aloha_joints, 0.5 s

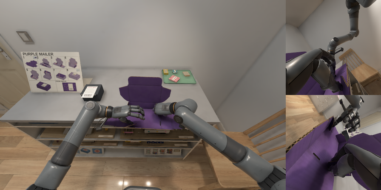R joints 19 44 -40 114 52 -46 -44, 542 -75 871, 45 5 -89, 9 99 10, 0, tips 17 37 124, 24 50 125, 6 52 123, -13 51 121. L joints 2 24 -8 110 101 -73 -69, 452 57 927, 6 -70 -71, -5 71 -70, 75, tips 16 -1 124, 28 -92 125, 6 -93 125, -17 -93 121. Torso joints 693. Base. Camera 126 4 1450, 71 4 -71, 5 -100 0
[0.032, 0.426, -0.133, 1.927, 1.764, -1.274, -1.209, 0.78, 0.016, -0.001, 0.124, 0.028, -0.092, 0.125, 0.006, -0.093, 0.125, -0.017, -0.093, 0.121, 0.327, 0.766, -0.702, 1.990, 0.907, -0.810, -0.762, 0.00, 0.017, 0.037, 0.124, 0.024, 0.050, 0.125, 0.006, 0.052, 0.123, -0.013, 0.051, 0.121, 0.693, 0.000, 0.000, 0.000]

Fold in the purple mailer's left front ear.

[0.052, 0.454, -0.028, 1.932, 1.817, -1.279, -1.149, 0.77, 0.018, -0.002, 0.124, 0.028, -0.093, 0.125, 0.006, -0.092, 0.124, -0.017, -0.093, 0.121, 0.331, 0.750, -0.723, 1.943, 0.910, -0.802, -0.781, 0.00, 0.020, 0.064, 0.112, 0.023, 0.034, 0.117, 0.006, 0.049, 0.121, -0.013, 0.048, 0.119, 0.692, 0.000, 0.000, 0.000]
